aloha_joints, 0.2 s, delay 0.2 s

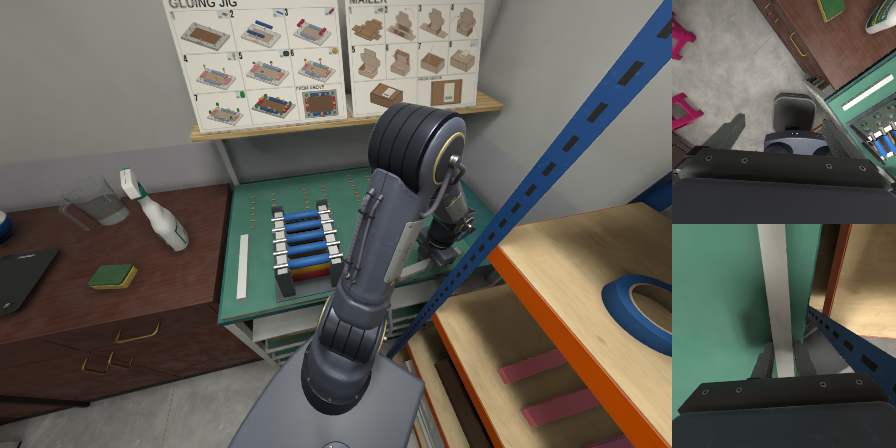R joints 78 3 -31 117 12 42 9, -29 -520 33, 0 0 -100, -82 58 0, 27. L joints -27 25 0 49 -19 114 20, 458 145 392, 0 0 -100, 0 -100 0, 110. Torso joints 478. Base. Head -58 49. Camera 13 -67 639, 35 -56 -75, -85 -53 0
[-0.473, 0.444, -0.006, 0.848, -0.339, 1.991, 0.350, 1.00, 1.364, 0.055, -0.541, 2.044, 0.208, 0.728, 0.154, 0.25, 0.478, 0.000, 0.000, 0.000, -1.011, 0.854]

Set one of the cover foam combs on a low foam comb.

[-0.473, 0.444, -0.006, 0.848, -0.339, 1.991, 0.350, 1.00, 1.364, 0.053, -0.542, 2.043, 0.206, 0.731, 0.154, 0.12, 0.478, 0.000, 0.000, 0.000, -1.008, 0.852]
